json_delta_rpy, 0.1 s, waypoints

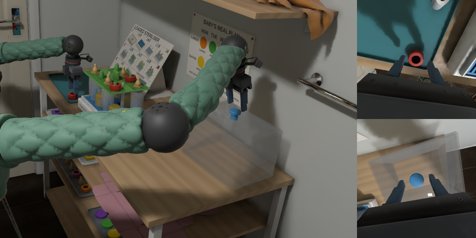R 930 -104 244, 25 6 -97, 24 -97 0, 64. L 438 548 50, 0 0 -100, 22 -98 0, 58. Camera 256 -1306 798, 33 85 -42, 94 -31 10

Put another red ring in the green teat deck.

{"right": {"position": {"x": 0.2, "y": -0.2, "z": -0.2}, "rotation": {"roll": 0.3, "pitch": 0.4, "yaw": -0.5}}, "left": {"position": {"x": 1.2, "y": 0.7, "z": -14.8}, "rotation": {"roll": 0.4, "pitch": 0.0, "yaw": -0.3}}}
